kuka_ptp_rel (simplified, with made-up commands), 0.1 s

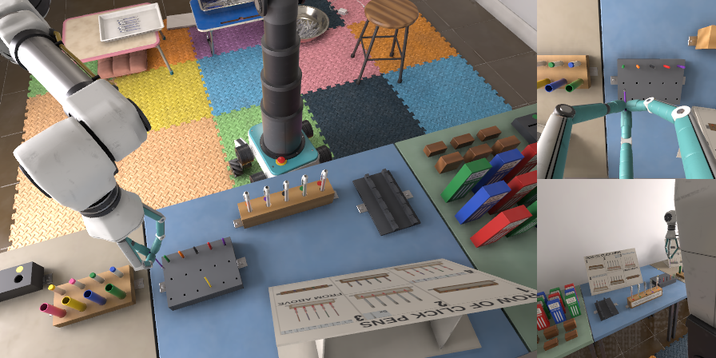R joints 62 73 -69 95 81 -85 -31, 522 -535 961, 0 0 -100, 62 79 0, 0, tips 0 -7 200, 5 3 200, -6 3 200. Torso joints 447. Camera 827 -406 1556, -50 20 -84, 43 90 -4

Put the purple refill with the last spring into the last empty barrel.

PTP_REL {A1 0.44, A2 0.24, A3 0.75, A4 2.95, A5 0.80, A6 -1.29, A7 2.59}
GRIP(0.0)
